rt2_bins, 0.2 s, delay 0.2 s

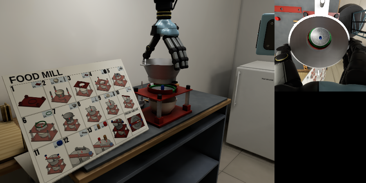R 516 -103 254, -2 -1 -100, -96 30 1, 152, tips 0 -105 168, 30 94 175, 0 98 173, -30 94 176. Base. Camera 174 722 393, 47 -83 -29, -87 -50 0

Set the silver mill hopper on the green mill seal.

0 128 128 128 128 128 128 0 128 128 128 128 128 128 128 128 128 128 128 128 128 128 128
